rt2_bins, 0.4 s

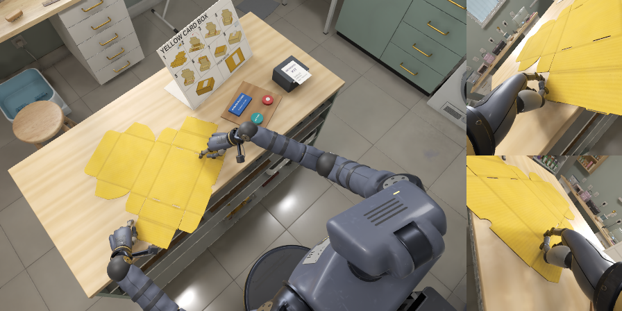R 640 -49 863, 7 8 -99, 70 70 11, 0, tips 33 78 94, 29 110 121, 6 40 64, -10 37 58, -22 37 54. L 582 395 862, 10 -3 -99, -94 34 -11, 0, tips 33 -78 95, 29 -110 121, 6 -40 64, -10 -38 59, -22 -37 55. Base. Camera 159 260 2025, 34 -28 -90, -66 -75 -1

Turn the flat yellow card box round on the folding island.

0 128 128 127 128 128 128 255 128 128 128 128 127 129 128 128 128 128 128 128 128 128 128 106 122 127 128 128 118 255 128 128 128 128 129 128 128 128 128 128 128 128 128 128 128 128 128 128
